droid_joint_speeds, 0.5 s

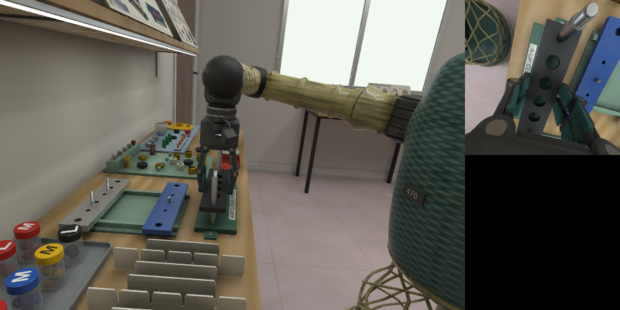R joints 98 44 91 122 -82 -93 -7, 597 -96 62, 0 0 -100, 100 -8 0, 52. Torso joints 446. Base. Camera 616 493 315, -8 -95 -30, -100 6 7

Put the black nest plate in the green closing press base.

[-0.04, 0.00, -0.07, 0.02, -0.08, 0.07, 0.00, 0.63, -0.001, 0.000, 0.000, 0.000]
